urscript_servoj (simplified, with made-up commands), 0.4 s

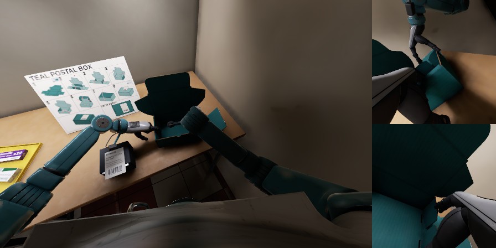R joints 30 8 -47 108 -14 -100 59, 474 -81 930, 10 -3 -99, 95 -30 10, 96, tips 15 -15 122, 21 106 124, 4 107 125. L joints 30 36 -37 89 88 -56 -61, 458 131 875, 9 -29 -95, -25 92 -30, 37, tips 15 -12 125, 12 -90 124, 9 -39 68. Torso joints 369. Base. Head -6 54. Camera 118 -8 1416, 59 -6 -81, -10 -99 0
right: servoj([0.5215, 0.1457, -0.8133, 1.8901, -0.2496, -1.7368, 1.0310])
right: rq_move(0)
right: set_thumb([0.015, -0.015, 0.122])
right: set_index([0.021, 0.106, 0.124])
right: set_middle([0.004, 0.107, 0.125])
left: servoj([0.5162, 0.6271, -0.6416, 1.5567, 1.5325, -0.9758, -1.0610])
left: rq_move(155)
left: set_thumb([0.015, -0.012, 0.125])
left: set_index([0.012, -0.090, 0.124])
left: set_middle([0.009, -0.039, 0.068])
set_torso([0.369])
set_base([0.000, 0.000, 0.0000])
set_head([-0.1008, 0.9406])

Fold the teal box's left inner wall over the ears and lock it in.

right: servoj([0.5279, 0.1436, -0.8094, 1.8814, -0.2497, -1.7333, 1.0304])
right: rq_move(13)
right: set_thumb([0.016, -0.004, 0.125])
right: set_index([0.021, 0.107, 0.124])
left: servoj([0.5139, 0.6158, -0.6625, 1.5239, 1.5159, -0.9848, -1.0993])
left: rq_move(196)
left: set_index([0.017, -0.052, 0.121])
left: set_middle([0.005, -0.052, 0.082])
